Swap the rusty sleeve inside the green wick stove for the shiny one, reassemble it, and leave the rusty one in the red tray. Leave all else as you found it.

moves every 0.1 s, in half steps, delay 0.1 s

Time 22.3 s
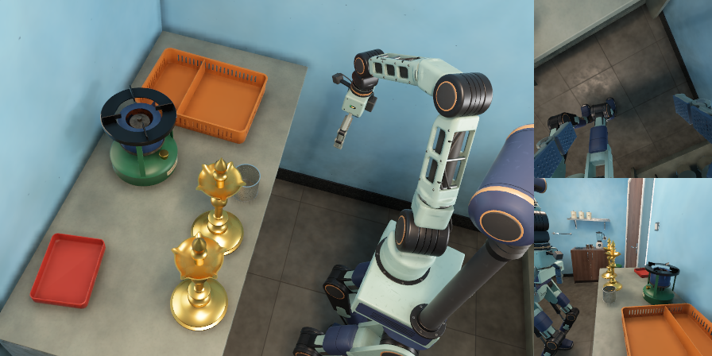C555 R594810515500600500546500589138e622695446

hold
R500496500
R500482500e500482500
R500466500e500464500
R500454500e500456500
R500448500e501456496
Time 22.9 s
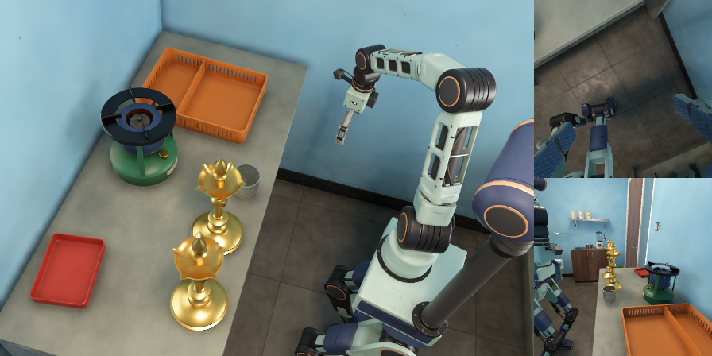C555 R594805515500600500546500589138e622691445

R500452500e500458497
R500456500e498458499
R500462500e499460502
R500462500e500460503
R500468500e501460506
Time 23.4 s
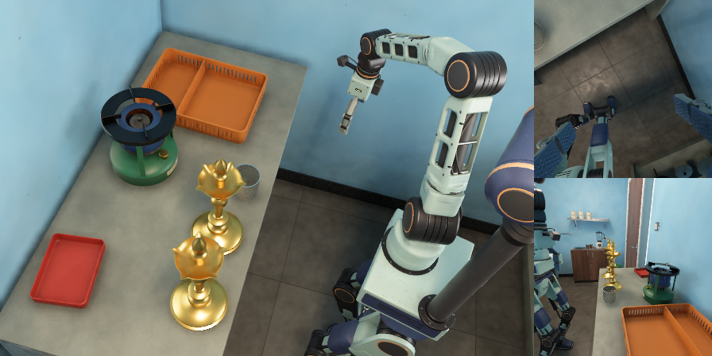C555 R594792515500600500546500589138e622679445

R500480500e499470507
hold
hold
hold
hold
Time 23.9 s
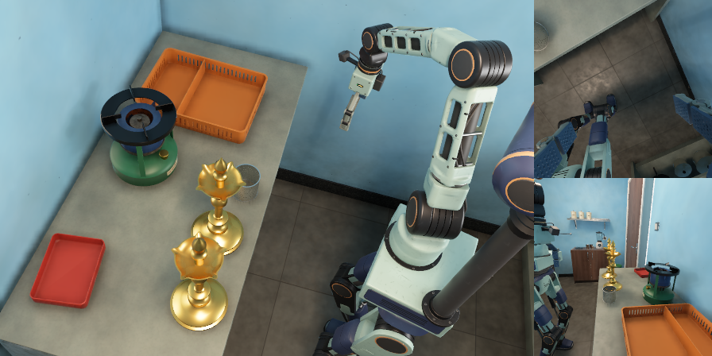C555 R594789515500600500546500589138e622673446

hold
B504499500
B515498500
B531495500
B545493500
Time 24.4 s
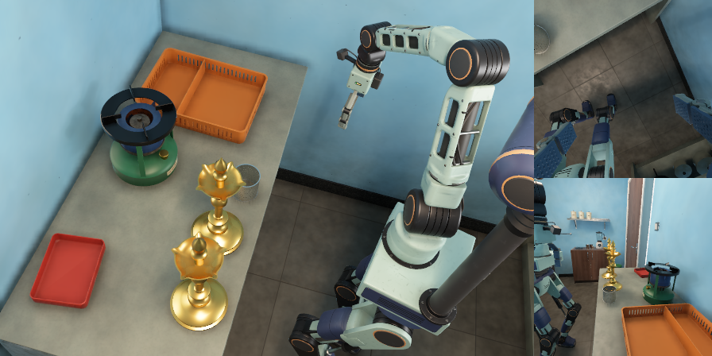C555 R589789518500600500546500589138e617673449

B552492499
B552492499
B547492500
B535494500
B518497500
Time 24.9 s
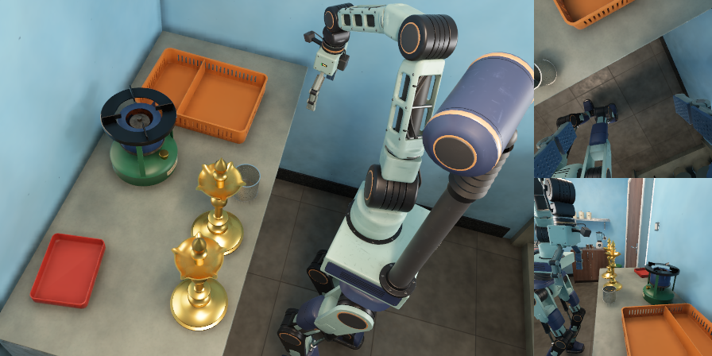C555 R568789533500600500546500589138e599673462

hold
hold
hold
hold
hold
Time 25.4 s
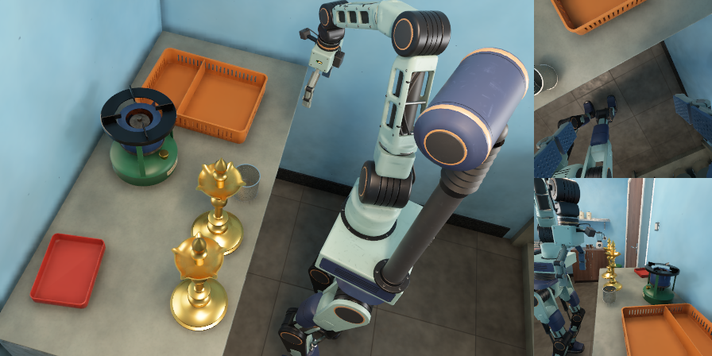C555 R567789534500600500546500589138e595673465

hold
R491500498500496500500
R480500493500492500494
R462498489500484500500
R446498484500478500491
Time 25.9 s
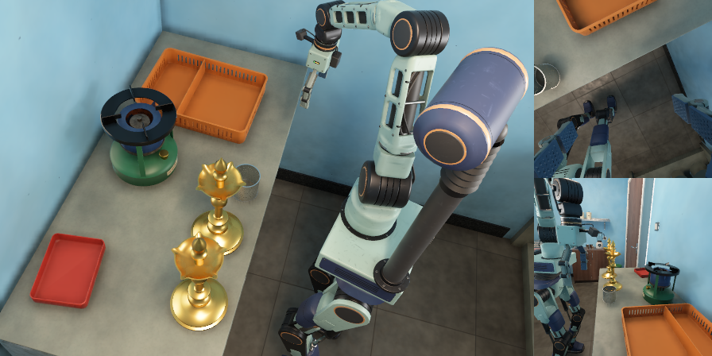C555 R564789534500600500542500591132e595673465

R429498480500472500500
R418498476500466500493
R414498475500464500500
R412498474502464501492
R414498475502464501500
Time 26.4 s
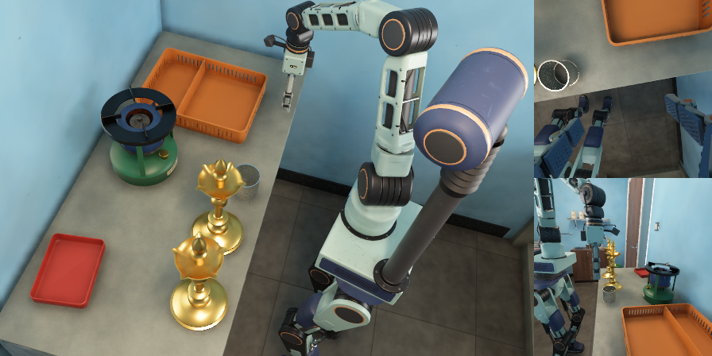C555 R543788528501600500513500599118e590674467

R412498474499464502492
R414498475499466502500
R415498477502466501493
R415496474502464501500
R415496474502464501493
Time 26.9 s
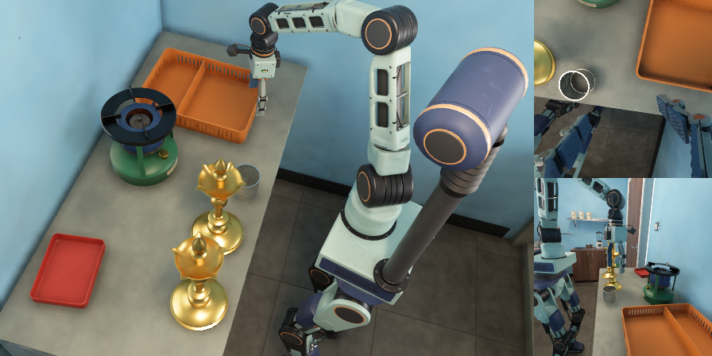C555 R517787521500600501476500597101e580679473

R414498475499464502500
R414498475499464502493e463528529
R415498477502466501500e461530525
R414498475502466501493e455530520
R414498475500464503500
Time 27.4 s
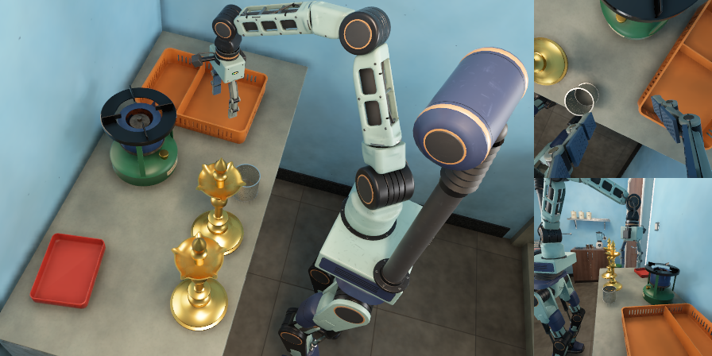C555 R493787514500600500445500584083e568686479

R414498475500464503493
R414498475502464501500
R414498475502464501493
R414498475500466500500
R417498475500466500495
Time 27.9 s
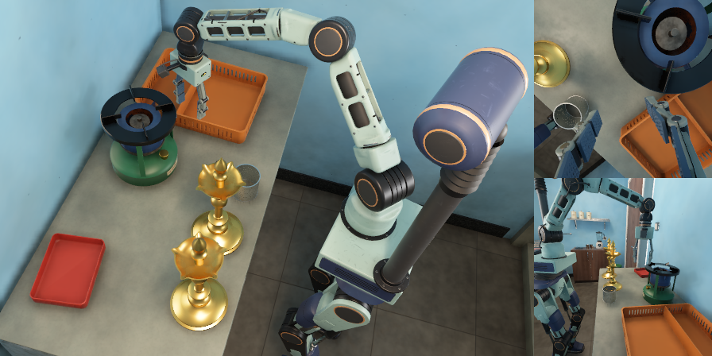C555 R470786508500600500420500560069e552698482

R425500477500468503500
R440500481500474503500
R458498488502482501500
R472500493502490501500
R488500498
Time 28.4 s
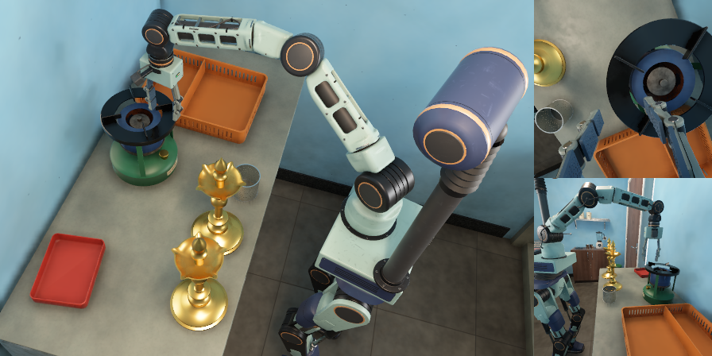C555 R455786504499600500409499542065e541706480

hold
hold
hold
R504504495500498500500
R506512492
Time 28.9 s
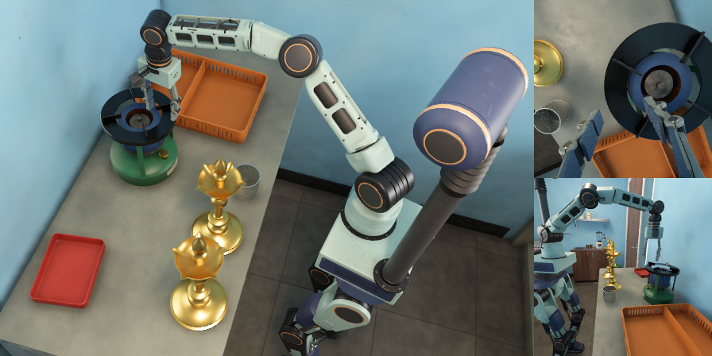C555 R455786504499600501409499542065e540707480

R508528491
R505542494500498500500
R504550498
R503550500
R500536500
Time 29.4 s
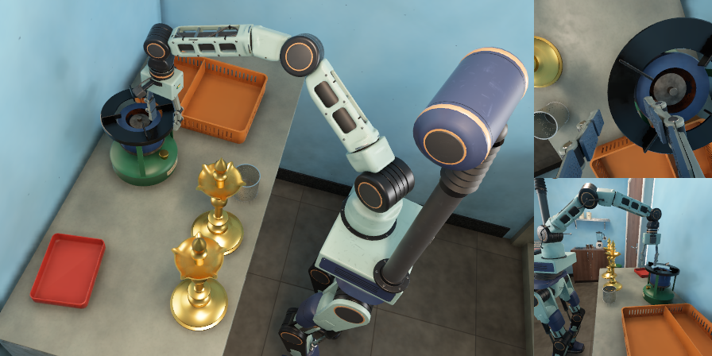C555 R456796502499600501408499540065e541707481

R500522500
R500510500
hold
hold
R500500500499500502460
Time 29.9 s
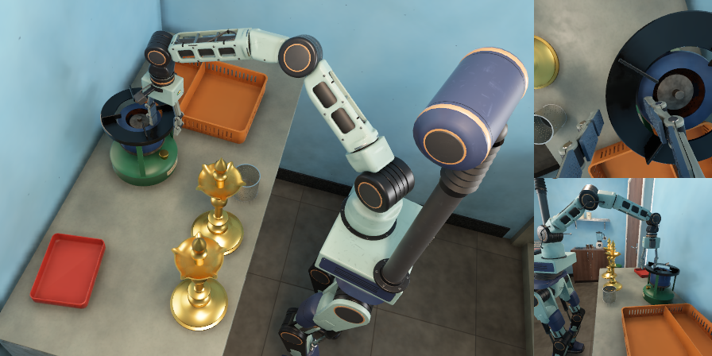C555 R456800502499600501408499540065e540709482

R500500500499500502460
R500500500500500500460
R498500499500500500460
R498500499500500500460
R500500500500500500490
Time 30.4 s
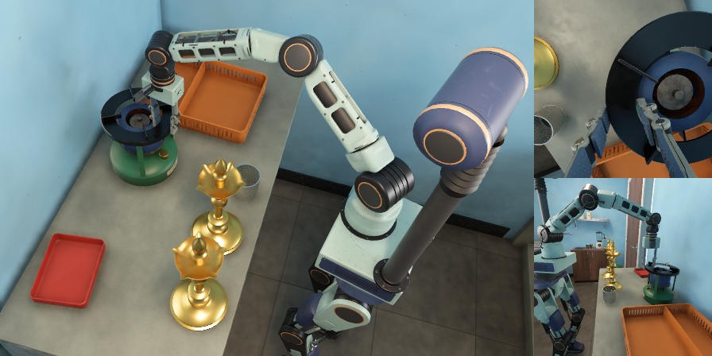C555 R456800502498600500408499540043e540709482

R500500500500500500490
R500500500500500500490
hold
hold
hold
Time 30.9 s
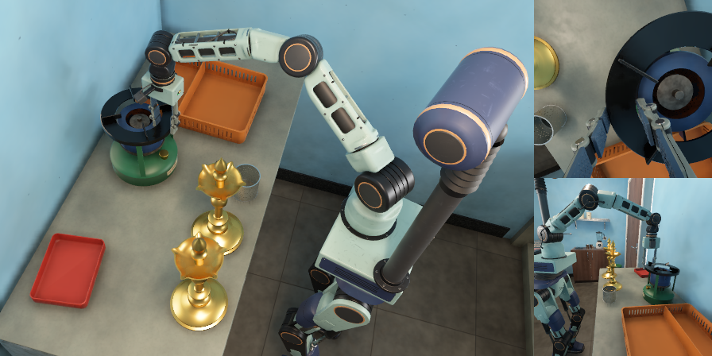C555 R456800502499600500408499540043e540709482

hold
R500488500
R500476497
R497456482502504501500
R498446462502510501500
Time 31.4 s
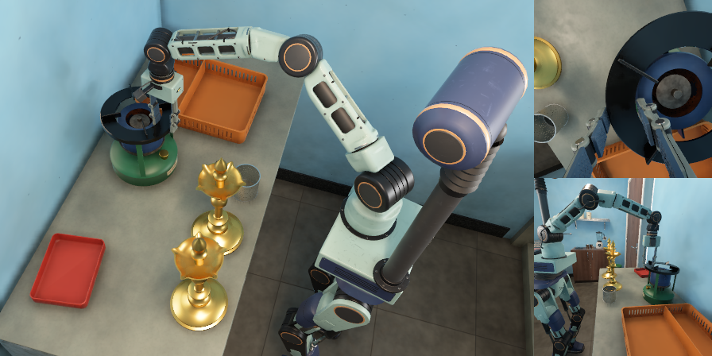C555 R456796501499600500409499541043e540707481

R495454431502516501500e507466472
R491474404500522503500
R489484392500524503500
R491484391499524502500
R492488394499524502500
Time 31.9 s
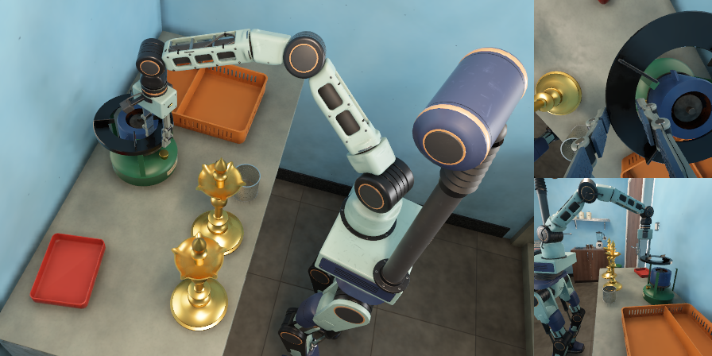C555 R454789479498600501418498557043e541700473

R491492391499526502500
R490498393500524500500
R490504393500524500500
R490512393499524502500
R492520397500526503500
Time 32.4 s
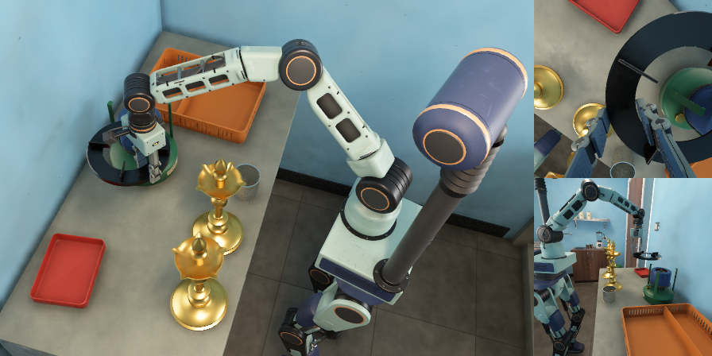C555 R451789447499600501436499577043e535695457

R494536404500528503500e474510463
R492556413499528502500e468520466
R494578438499528502500e463526469
R497594463502530501500e465532479
R500602484502528501500e466538487
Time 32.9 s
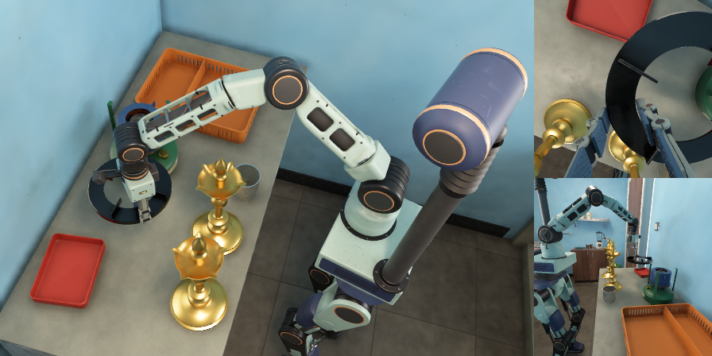C555 R449807427499600501459499591043e527701448

R498606496499526502500
R499604502500524503500
R502604501502524501500
R500592500502522501500
R500576500502520501500
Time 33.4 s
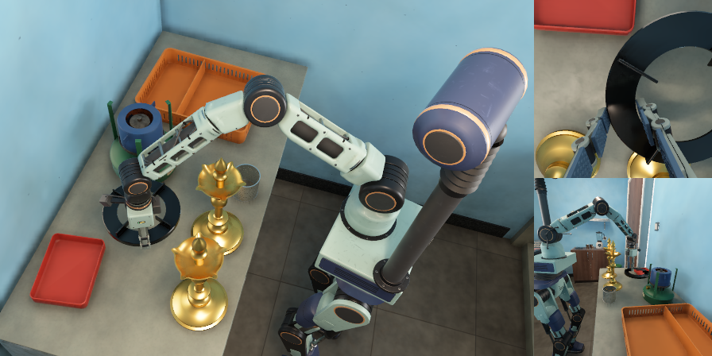C555 R449835427500600500482500598043e518714446

R502552501502514501500
R502530501
R500510500502502501500
hold
R500498500503500500500
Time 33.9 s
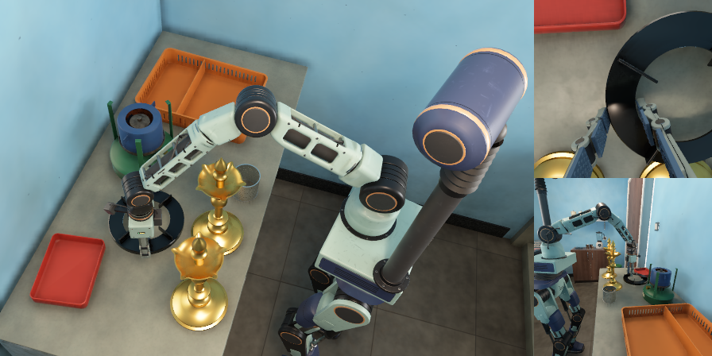C555 R449844427499600500489500599043e515718445

hold
R500500500
R502508501503502500500
R502520501
R500532500
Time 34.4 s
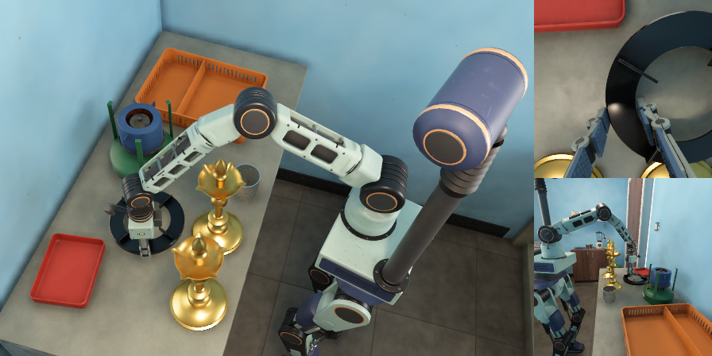C555 R449846427500600501490499599043e514720445

R499536502
R500532500
R500522500
R500512500
hold
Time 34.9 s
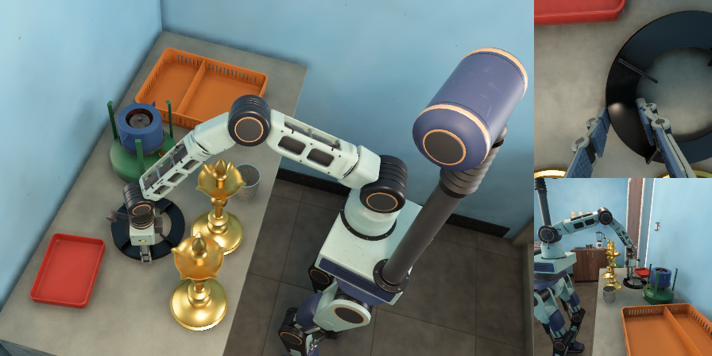C555 R449853427500600501490499599043e512725444

hold
R500502500500500500521
hold
R500502500
hold
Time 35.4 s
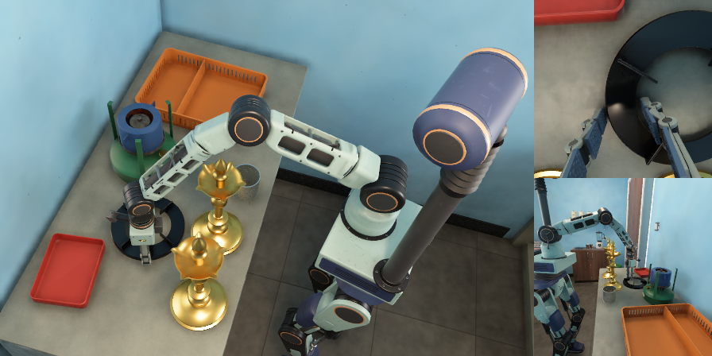C555 R449854427500600501489499599064e512725444

hold
hold
hold
hold
R500490500
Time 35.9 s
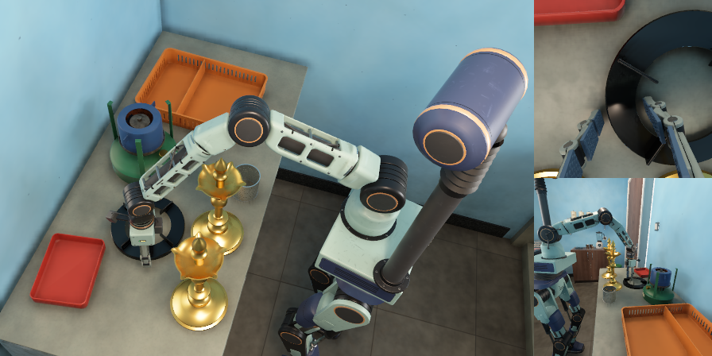C555 R449854427500600501489499599064e512725444

R500476500
R499456502
R498440506
R495426512
R492420519500500500510
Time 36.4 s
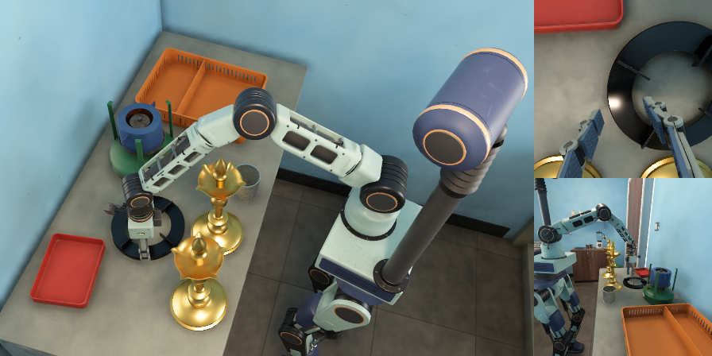C555 R448843428499600501489499599064e515719445

R489418529499496504500e528458529
R482416540496492507519
R476418553495490509500
R473424558497490510512
R470426564497490510500
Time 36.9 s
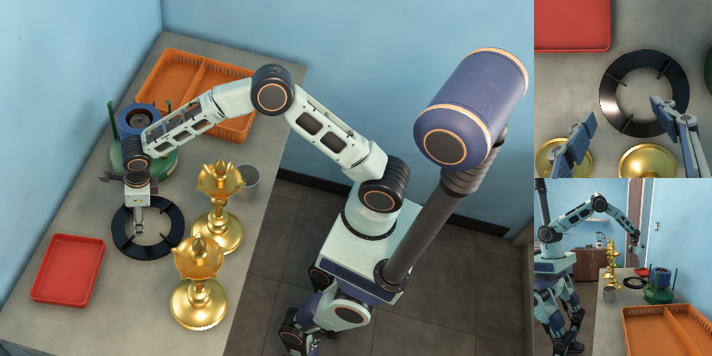C555 R444820438493600499484500599086e523708452

R472426568498490509517
R473434574497490510500
R474440578497490510517
R478446583498490512500
R481454591498490512510
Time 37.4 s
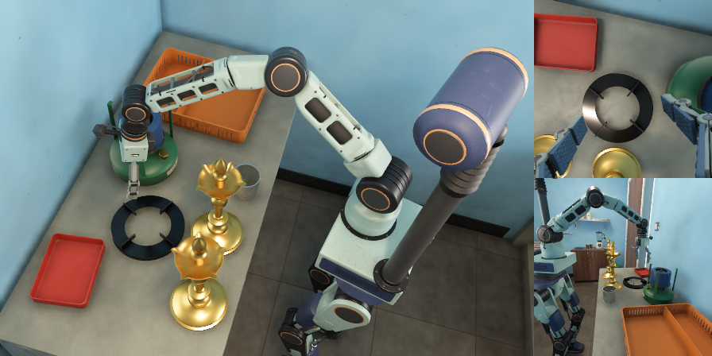C555 R437802458484599495474501597117e530704462

R486466595495490512500
R491474599495488512506
R495484600497488513500
R499492601498490512506
R501500602498492512500
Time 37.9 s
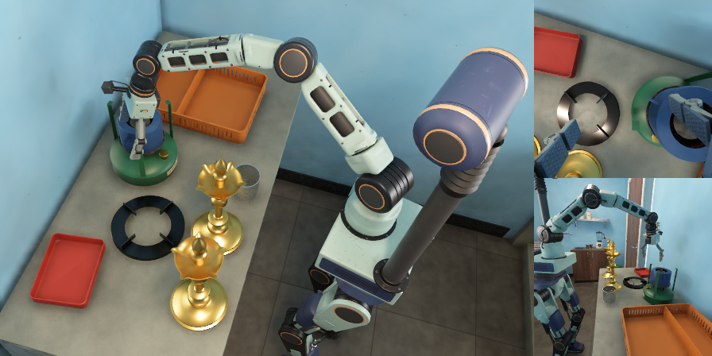C555 R434794487473596489463500593133e538708478

R502506601497492510504
R504506589497492510500
R504504573498494509500e512536539
R502502548501496506500
R501502530500498503500
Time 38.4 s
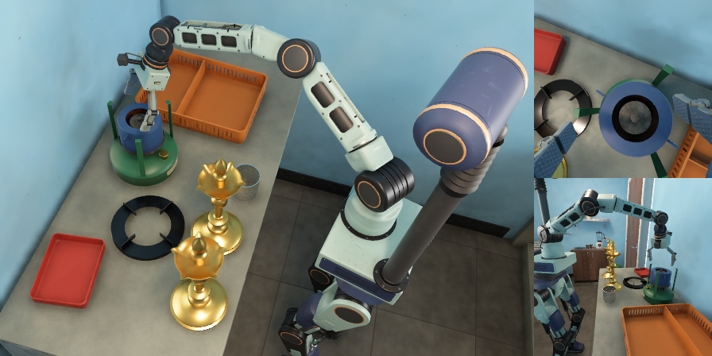C555 R435795508466593485457499590137e540716488

R500500513
hold
R500500500
hold
R500502500
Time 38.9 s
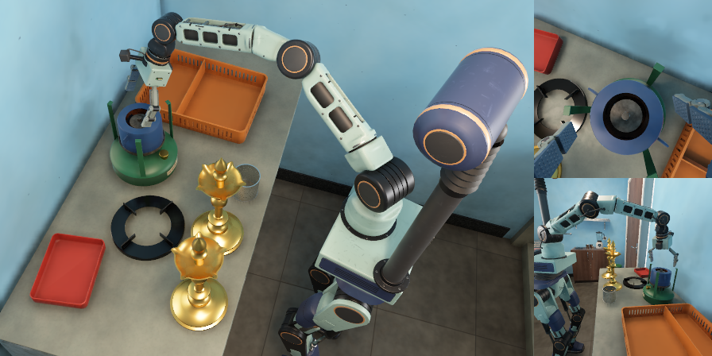C555 R436795511466593485456499590137e541719489

R500508500
R498518499
R498532499
R498544499
R500546500
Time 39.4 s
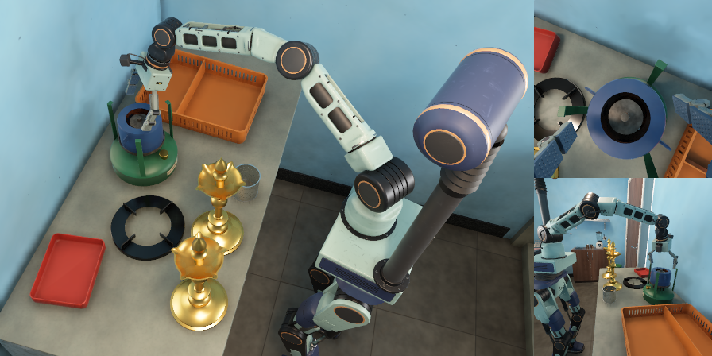C555 R435800511466593485456499590137e540720490

R500542500
R500542500
R500540500
R500530500
R500520500
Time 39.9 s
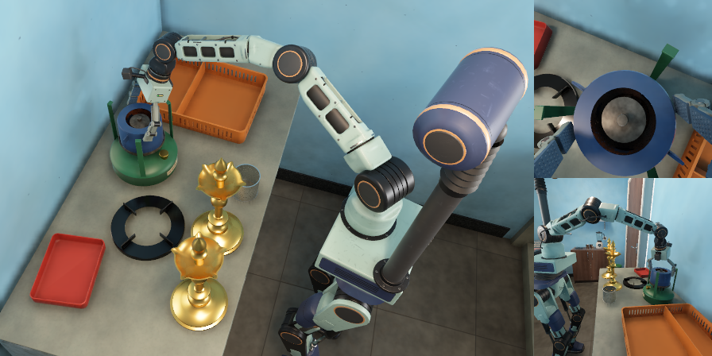C555 R435812511466593485456499590137e539725492

R500510500
hold
R500500500
hold
R500500500500500500460
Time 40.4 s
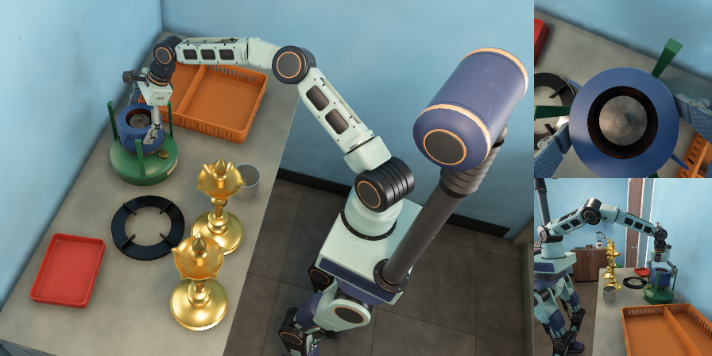C555 R435814510466593485456499590137e539726492

R500498500500500500460
R500498500500500500460
R500500500500500500460
R500500500500500500490
R500500500500500500490
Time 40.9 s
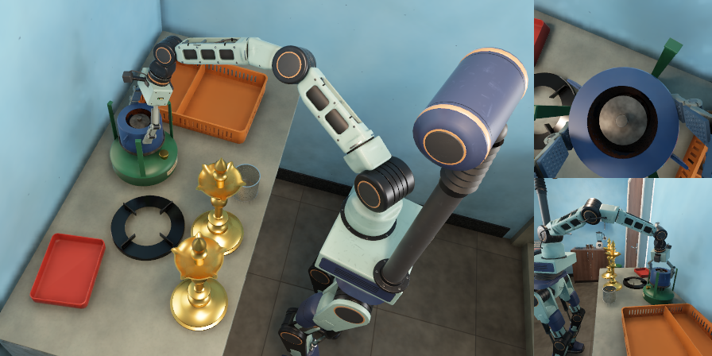C555 R435814511466593485456499590127e539726492

R500500500500500500490
hold
hold
hold
hold
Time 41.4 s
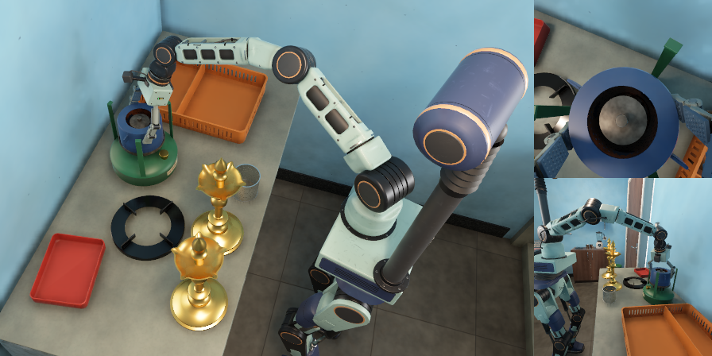C555 R435814511466593485456499590127e539726492

R500488500
R500474500
R500450500
R501432498
R500418500
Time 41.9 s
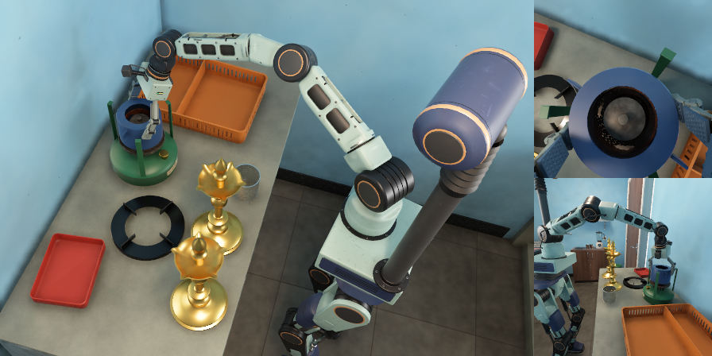C555 R435806511466593485456499590127e539723491

R501414498
R510414501500496500500
R526418500500492500500
R553428502500480500500
R576444503498470499500e557466522
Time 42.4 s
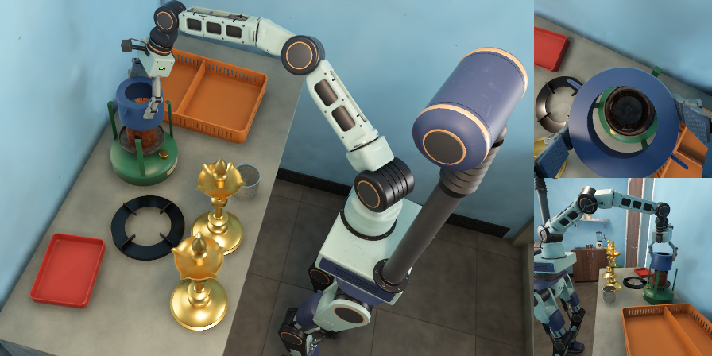C555 R441782510467593483450498586127e545711489

R591464506497464500500
R594484506497464500500
R596502504498464499500
R596514504501464498500
R593522504501462498500
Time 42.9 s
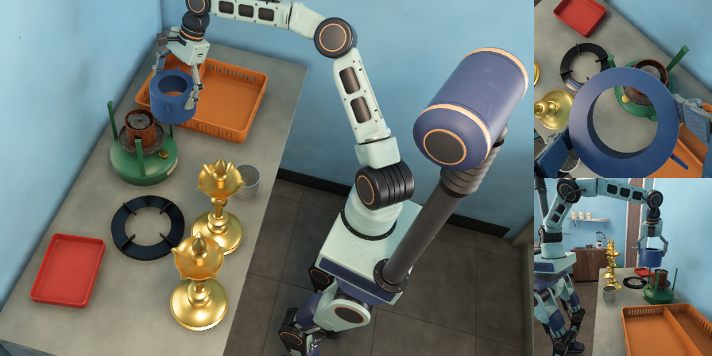C555 R466779511474593473424498565127e564704495

R587528505498464499500
R576538503498466499500
R564552504498468499500
R548572501500480497500e524526525
R537592502
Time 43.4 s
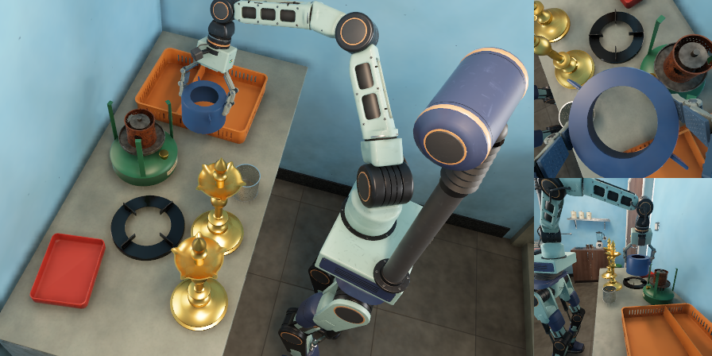C555 R485789512483593466409499541127e574704499

R520600501500500500500
R506602502
R502606501
R500604503
R500590500
